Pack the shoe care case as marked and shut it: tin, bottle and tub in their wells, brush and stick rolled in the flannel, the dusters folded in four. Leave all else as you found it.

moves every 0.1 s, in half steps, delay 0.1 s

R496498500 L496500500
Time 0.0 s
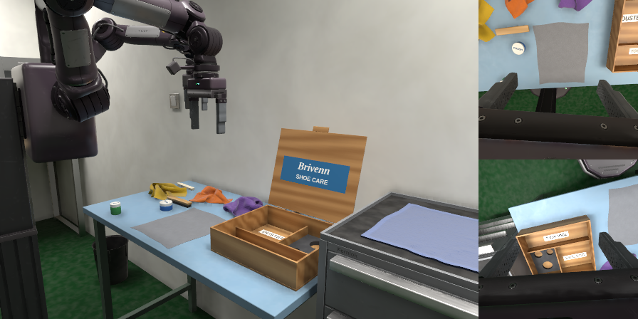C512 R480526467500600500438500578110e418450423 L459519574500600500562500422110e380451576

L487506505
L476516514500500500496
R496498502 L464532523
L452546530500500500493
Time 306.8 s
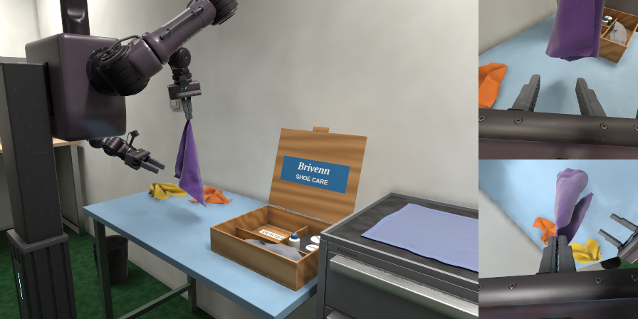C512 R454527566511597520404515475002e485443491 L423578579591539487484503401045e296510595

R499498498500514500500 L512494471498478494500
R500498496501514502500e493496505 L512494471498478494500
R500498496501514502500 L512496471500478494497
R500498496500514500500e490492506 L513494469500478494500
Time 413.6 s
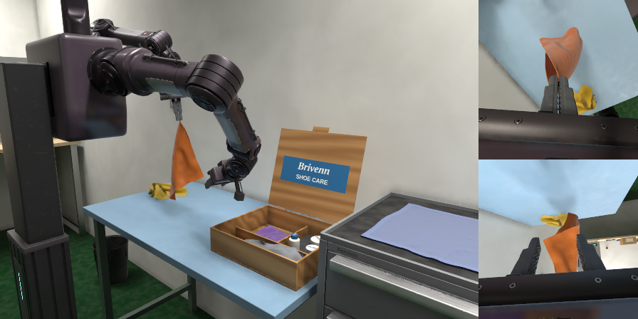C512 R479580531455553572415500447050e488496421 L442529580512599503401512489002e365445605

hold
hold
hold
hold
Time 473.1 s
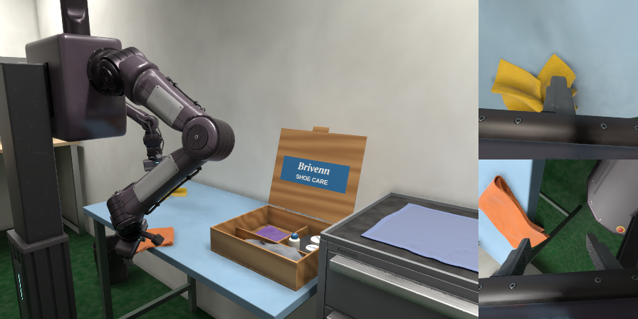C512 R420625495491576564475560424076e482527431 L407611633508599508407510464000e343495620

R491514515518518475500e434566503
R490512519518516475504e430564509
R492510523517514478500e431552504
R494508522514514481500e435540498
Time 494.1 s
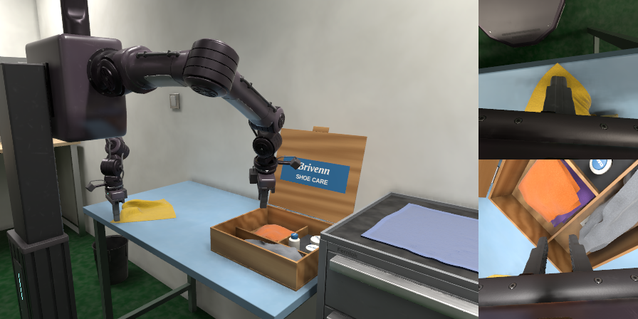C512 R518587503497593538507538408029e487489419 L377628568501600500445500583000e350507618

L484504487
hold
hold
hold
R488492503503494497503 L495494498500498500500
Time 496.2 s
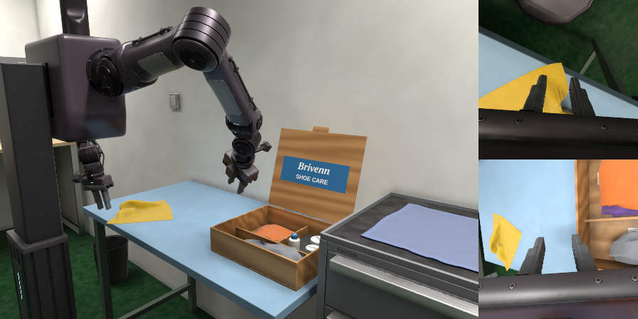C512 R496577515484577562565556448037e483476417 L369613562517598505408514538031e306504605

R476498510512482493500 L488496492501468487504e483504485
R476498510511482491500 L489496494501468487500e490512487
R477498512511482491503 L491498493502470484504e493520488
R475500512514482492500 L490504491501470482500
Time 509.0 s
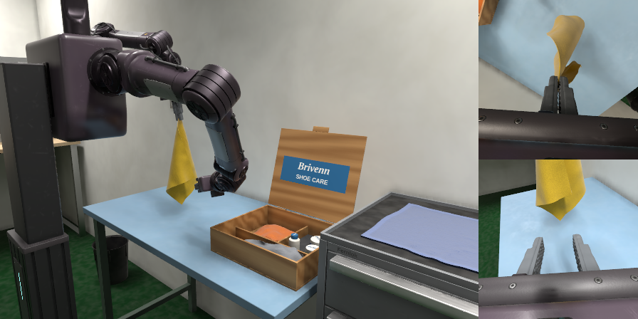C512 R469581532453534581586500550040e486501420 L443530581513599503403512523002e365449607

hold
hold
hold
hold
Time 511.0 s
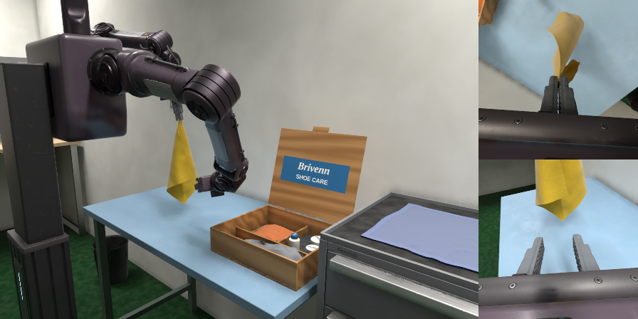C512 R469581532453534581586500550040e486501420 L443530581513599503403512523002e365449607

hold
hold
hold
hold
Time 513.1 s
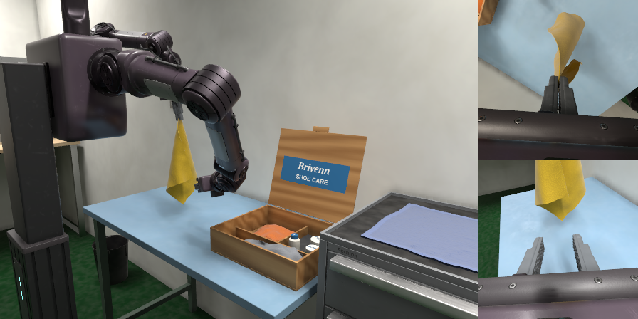C512 R469581532453534581586500550040e486501420 L443530581513599503403512523002e365449607

hold
hold
hold
hold
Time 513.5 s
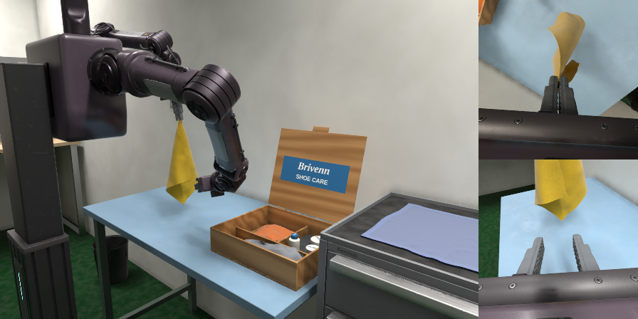C512 R469581532453534581586500550040e486501420 L443530581513599503403512523002e365449607

hold
hold
R493498503 L497498499500506500500
R490498506 L497498499500512500500e499488492
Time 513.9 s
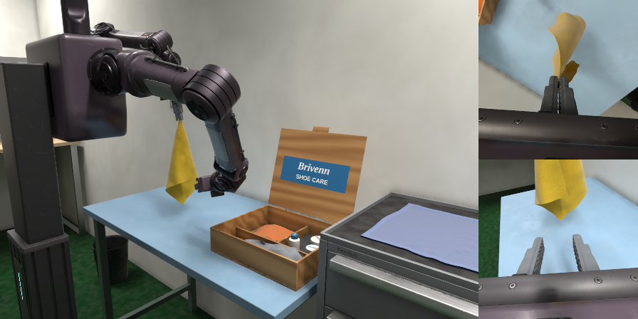C512 R469581532453534581586500550040e486501420 L443530581513599503404512524002e365449607

R485498510 L497498499500516500500e495480487
R479498513503498501500 L496498500500522500500
R478498515 L496500500500526500500
R479498517 L498500501499526498500
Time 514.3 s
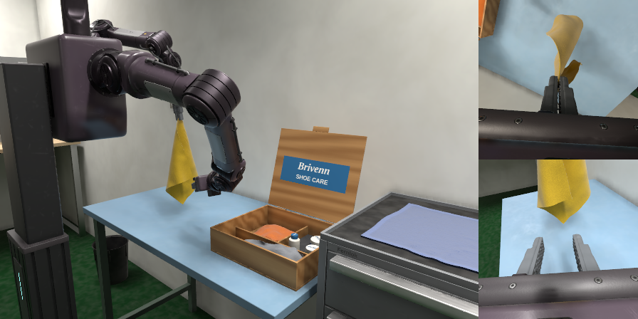C512 R465581535452533581586500551040e486504421 L443529581513599500409511540002e364446606

R479498517503500501500 L498500501500526500500
R478498515 L498500501500526500500
R478498515503498501500 L497498499500526500500e500494496
R476498516 L497498499500526500500
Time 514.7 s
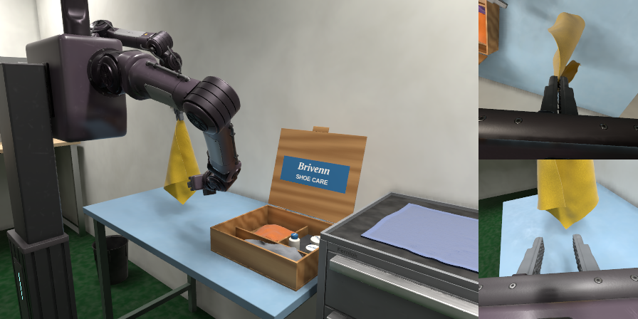C512 R461581538451532581586500551040e486507422 L443530581513599498417512555002e364446606

R476498516503500501500 L497498499500528500500
R477498518 L497500499499528498500
R477498518501498502500 L497500499499526498500
R476498516 L496500500500526500500
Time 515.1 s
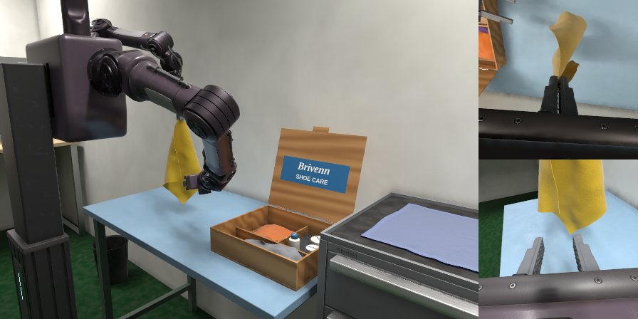C512 R456581542450530581585500552040e486512424 L443530581512599495433512573002e363445605

R478498515503500501500 L497498499500526500500
R478498515503500501497 L497498499500526500500
R478500515503498501500 L497500499500526500500
R476498516 L498500501500526500500
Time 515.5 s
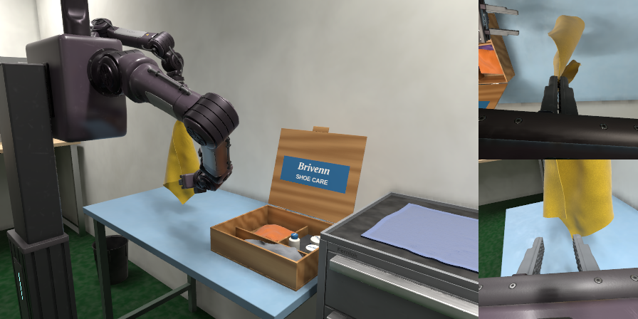C512 R452581546449528581585500553040e485516426 L443530581511599493449512585002e364445605

R476498516503500501500 L496498502500528500500e504492494
R477498518 L496498500499528498500
R478500515 L497498499499526498500
R478498515501498502500 L497500499500526500500
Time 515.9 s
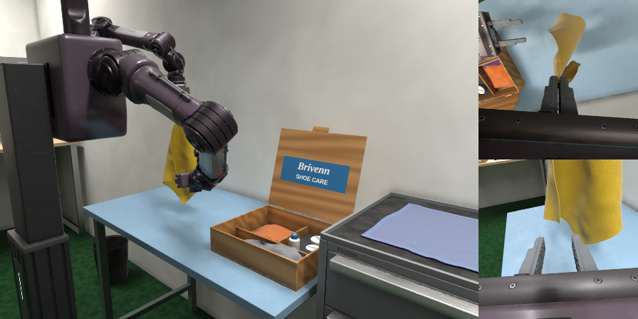C512 R447581550449526582585500553037e485520428 L443530581509599490468512594002e364444604

R480498515503498501500 L497500499500524500500
R484498513 L498500501500520500500
R487498510 L496498502500516500500
R490498506 L496498500500510500500
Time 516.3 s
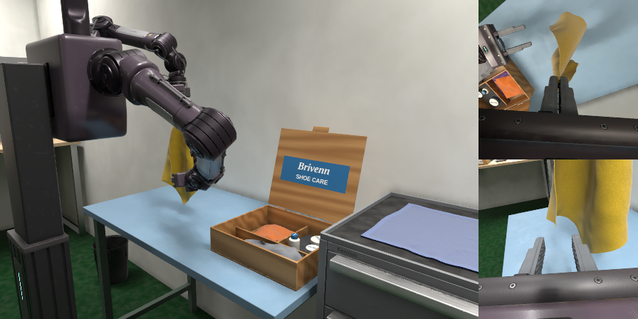C512 R444581553448525582584500554037e484523430 L444530581507599489483512598002e365443603

R493498503501500502500 L495498498500506500500
hold
hold
hold
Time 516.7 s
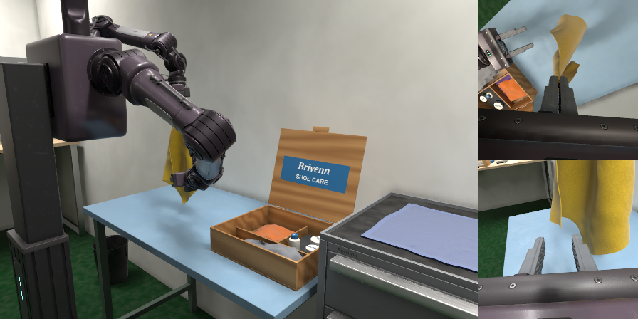C512 R443580553448524582584501554037e484523430 L443530581507599489486512598002e365443603

L498500501
hold
R498500501
hold
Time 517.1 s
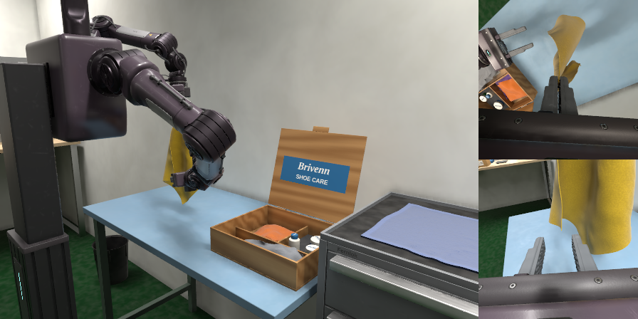C512 R443581553448524582584501554037e484523430 L444530581507599489486512598002e365443603

hold
R497500499
hold
hold
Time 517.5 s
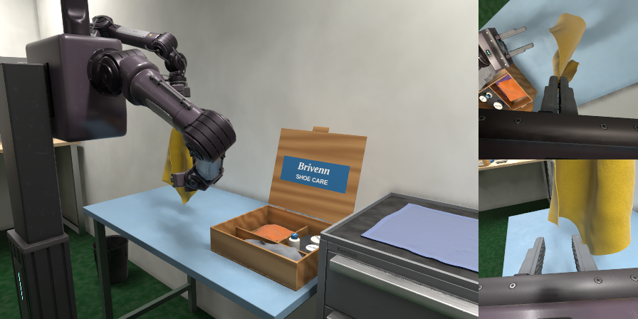C512 R443581553448524582584501554037e484524430 L444530581507599489486512598002e365443603

hold
hold
hold
hold
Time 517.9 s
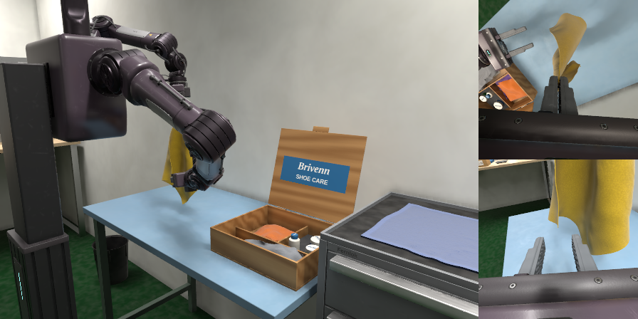C512 R443581553448524582584501554037e484524430 L444530581507599489486512598002e365443603

hold
hold
hold
hold
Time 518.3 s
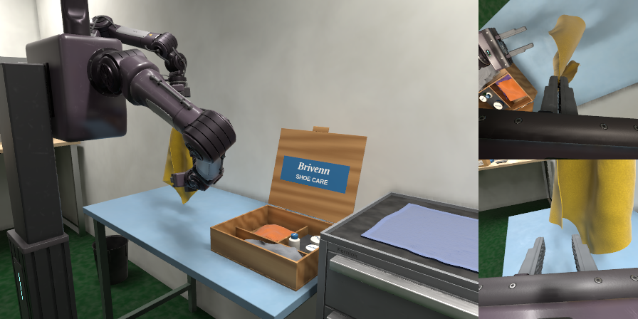C512 R443581553448524582584501554037e484524430 L444530581507599489486512598002e365443603

hold
hold
hold
hold
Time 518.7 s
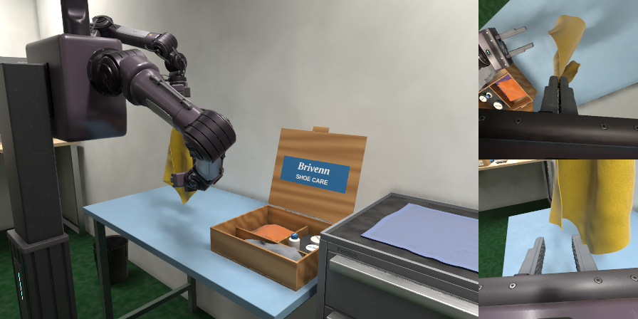C512 R443581553448524582584501554037e484524430 L444530581507599489486512598002e365443603

hold
hold
hold
hold
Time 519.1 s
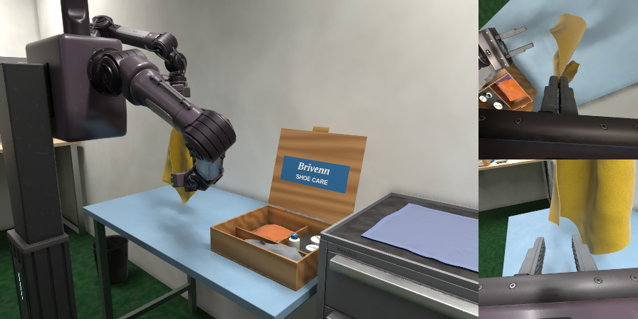C512 R443581553448524582584501554037e484524430 L444530581507599489486512598002e365443603

hold
hold
R492500507
R487502516502500499496
R480506525
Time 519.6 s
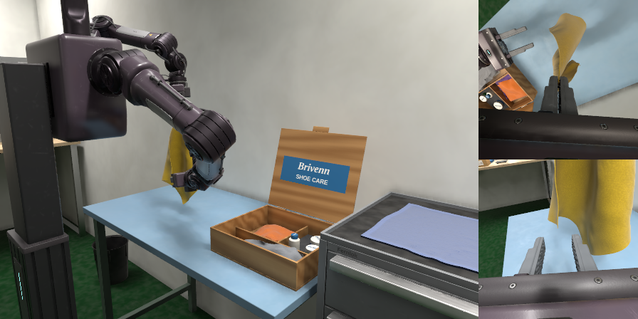C512 R443581554448524582584500554037e483525431 L444530581507599489486512598002e365443603

R475508534499500498494
R472510537
R472510537
R472508537
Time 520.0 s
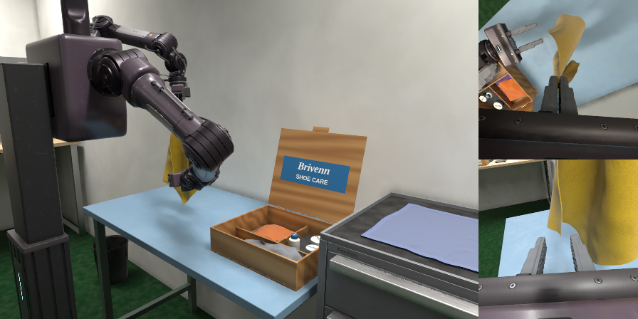C512 R438583562448524582584500554031e482533438 L444530581507599489486512598002e365443603

R473508535
R480506525
R487504516
R494502507500500500497
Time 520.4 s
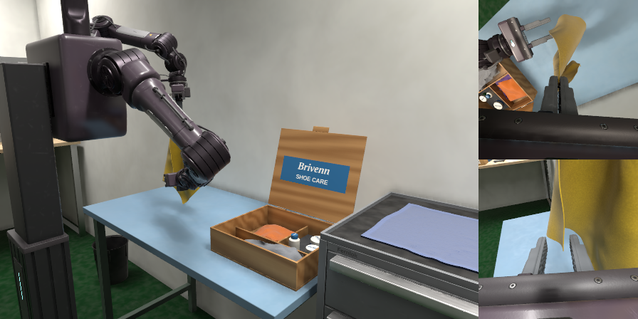C512 R433585569448524582584500554031e480538443 L444530581507599489486512598002e365443603

hold
hold
hold
R497498499
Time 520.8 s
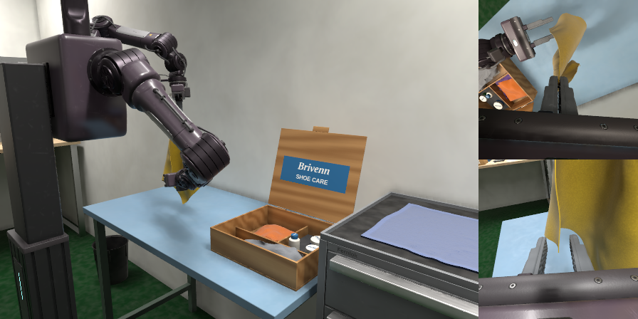C512 R433585569448524582584500554028e480538443 L444530581507599489486512598002e365443603

hold
hold
hold
R497500499500500500473
hold
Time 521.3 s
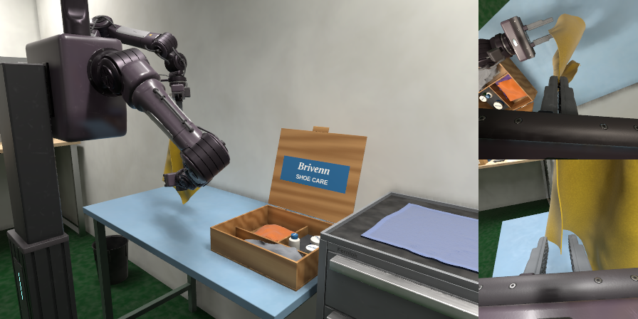C512 R433585569448524582584500554021e480538443 L444530581507599489486512598002e365443603

hold
hold
hold
hold
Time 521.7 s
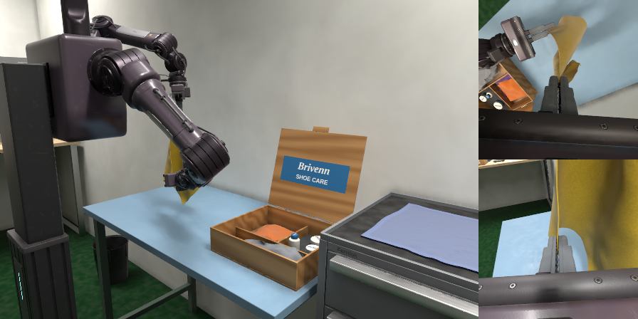C512 R433585569448524582584500554002e480538443 L444530581507599489486512598002e365443603

hold
hold
hold
hold
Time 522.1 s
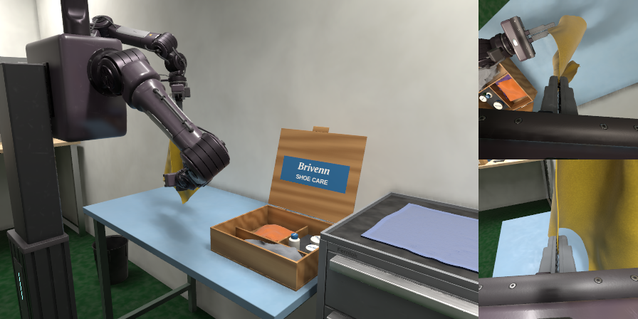C512 R433585569448524582584500554002e480538443 L444530581507599489486512598002e365443603

hold
R498496496496502500500 L496498500500498500500
R501496491491502499500 L496498502502496499500
R501494487485504500500 L497498503501494497500
R501492487480506499500 L497500503502492499500
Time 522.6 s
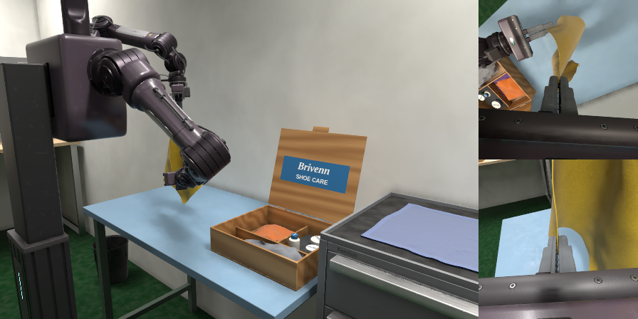C512 R433585568449529581585502553002e481537442 L443530582507599490484512598002e365443603

R500492485478506498500 L497502503502490499500
R501492482476506499500 L497502503502490499500
R501492482476506499500 L497502503502492499500
R501490482476506499500 L497502503502490499500
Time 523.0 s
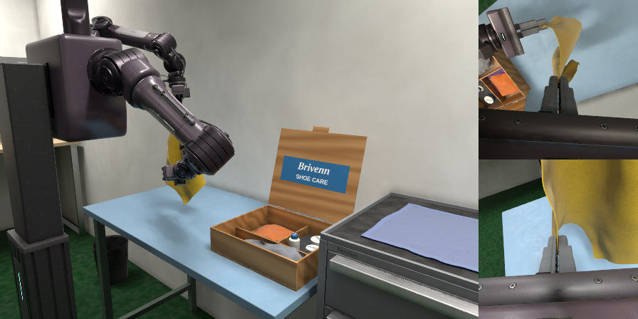C512 R434583565453543577588511547002e483533440 L443530583509599491476511597002e364443603

R500490483476506499500 L497502503502490499500
R497490482476506499500 L497502503501490497500
R495490483476506499500 L497502503501490497500
R496490484476506499500 L497504503500490500500e503498497
